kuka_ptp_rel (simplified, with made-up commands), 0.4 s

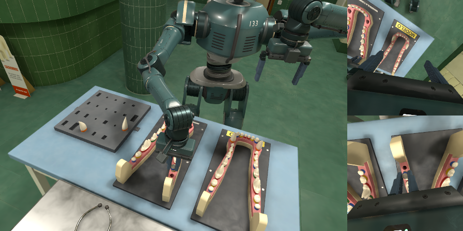R joints 73 19 -63 50 -116 96 35, 614 -199 76, -1 -1 -100, -16 -99 1, 14. L joints 116 31 -90 98 -65 100 -110, 417 101 320, 0 0 -100, 0 100 0, 110. Torso joints 442. Base. Camera 1074 -199 677, -76 -2 -64, -8 99 6

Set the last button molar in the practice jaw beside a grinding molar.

R: PTP_REL {A1 -0.13, A2 -0.84, A3 -0.30, A4 -1.77, A5 -0.23, A6 -0.97, A7 -0.71}
R: GRIP(0.4)
L: PTP_REL {A1 -0.04, A2 0.10, A3 -0.01, A4 0.00, A5 -0.03, A6 -0.01, A7 -0.10}
